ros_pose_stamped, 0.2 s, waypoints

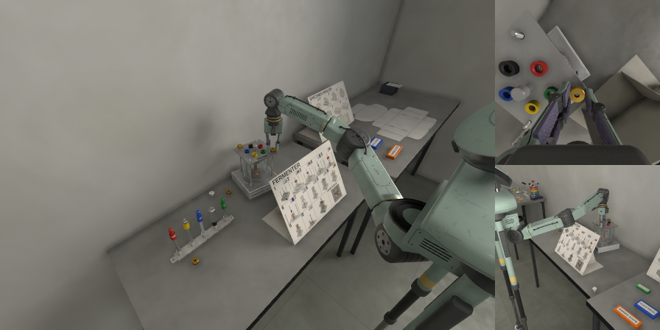R 851 -136 236, 0 0 -100, -74 -68 0, 24. Base. Camera 218 563 862, 61 -51 -61, -67 -74 -4
pose: {position: {x: 0.8513, y: -0.1359, z: 0.2364}, orientation: {x: 0.916, y: -0.402, z: -0.001, w: 0.001}}
gripper: {position: 0.0240}
base: {forward: 0.0000, left: 0.0000, turn_left: 0.000}

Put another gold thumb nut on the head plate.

pose: {position: {x: 0.8527, y: -0.1368, z: 0.2345}, orientation: {x: 0.795, y: -0.607, z: -0.001, w: 0.000}}
gripper: {position: 0.0111}
base: {forward: 0.0001, left: -0.0001, turn_left: 0.000}
